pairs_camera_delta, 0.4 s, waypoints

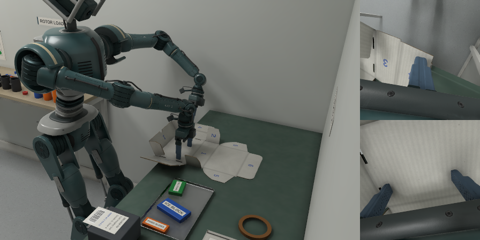R 19 135 1507, -4 90 44, 42 -39 82, 110. L 63 -8 1766, -21 98 4, 36 4 93, 0. Base. Camera 1592, 3 -90 -44

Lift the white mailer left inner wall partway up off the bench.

R: position x=-1 y=+14 z=+7 rotation rx=+0.5 ry=-0.1 rz=+0.2 | L: position x=+7 y=+35 z=+43 rotation rx=-0.3 ry=+0.3 rz=+0.3 grip=+1 | base forward=+0 left=+0 turn_left=+0.0
